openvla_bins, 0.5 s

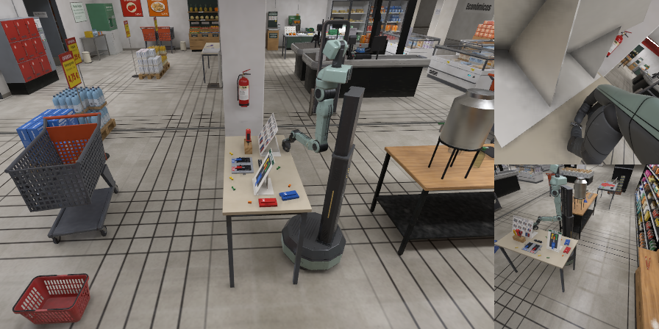R 366 -128 2653, 1 86 52, -34 -48 81, 0, tips 22 42 129, 25 67 131, 8 52 79, -13 50 70. Base. Camera 2133, 0 -85 -52

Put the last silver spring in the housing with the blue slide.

125 123 121 130 131 130 0 128 128 128 128 128 128 128 130 126 128 129 127 128 128 128
